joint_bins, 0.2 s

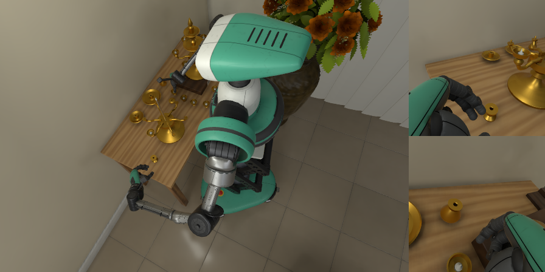R joints 55 55 -95 95 23 -71 133, 456 -330 793, 15 8 -99, 44 -90 0, 40, tips 15 9 124, 15 85 125, 6 43 74, -10 40 66, -22 39 60. L joints 3 47 -14 85 104 -59 -30, 404 241 859, -27 -60 -75, -89 46 -5, 24, tips 14 -27 124, 24 -66 125, 7 -66 125, -10 -40 66, -22 -40 60. Torso joints 359. Base. Camera -61 537 2022, 18 -41 -89, -97 -23 -9

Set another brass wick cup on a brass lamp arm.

123 119 126 114 123 135 132 107 128 128 128 128 128 128 128 128 128 128 128 128 128 128 128 128 128 128 129 128 128 128 64 128 128 128 128 128 128 128 128 128 128 128 128 128 128 128 128 128 128 128
